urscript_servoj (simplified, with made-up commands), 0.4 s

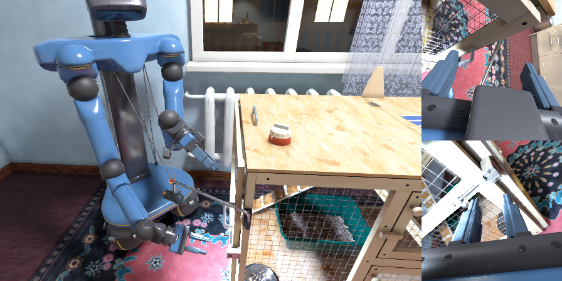R joints 2 20 61 73 -48 125, 692 -81 466, 65 68 -32, 51 -71 -47, 33. L joints -35 34 106 -38 -87 72, 657 -14 783, 87 16 -47, 45 -65 61, 94. Torso joints 284. Camera 1132 -423 1222, -67 57 -48, 65 76 0
right: servoj([0.0376, 0.3493, 1.0593, 1.2745, -0.8343, 2.1733])
right: rq_move(166)
left: servoj([-0.6037, 0.5848, 1.8459, -0.6712, -1.5194, 1.2494])
left: rq_move(0)
set_torso([0.284])

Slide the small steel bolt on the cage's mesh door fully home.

right: servoj([-0.1192, 0.3198, 1.0377, 1.4145, -0.6539, 2.0912])
left: servoj([-0.6036, 0.5845, 1.8452, -0.6712, -1.5183, 1.2499])
